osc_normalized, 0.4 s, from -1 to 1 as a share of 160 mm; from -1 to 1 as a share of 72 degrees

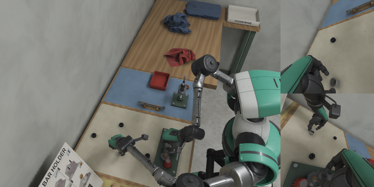R 389 105 101, 0 -1 -100, 93 -37 0, 8, tips 16 30 124, 16 61 125, 6 45 63, -10 43 56, -22 42 51. L 615 146 43, 0 0 -100, -65 76 0, 21, tips 15 -22 124, 15 -72 125, 6 -43 74, -10 -41 66, -21 -39 59. Base. Camera 374 826 1142, 16 -70 -70, -96 -26 4

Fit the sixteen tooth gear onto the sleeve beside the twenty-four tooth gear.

[0.002, 0.000, -0.032, 0.004, -0.006, -0.008, 1.00, 0.000, 0.000, 0.000, 0.000, 0.000, 0.000, 0.000, 0.000, 0.000, 0.000, 0.000, 0.000, 0.000, 0.000, 0.000, 0.001, -0.001, -0.034, 0.000, 0.000, 0.000, 0.56, 0.000, 0.000, 0.000, 0.000, 0.000, 0.000, 0.000, 0.000, 0.000, 0.000, 0.000, 0.000, 0.000, 0.000, 0.000, 0.000, 0.000, 0.000]
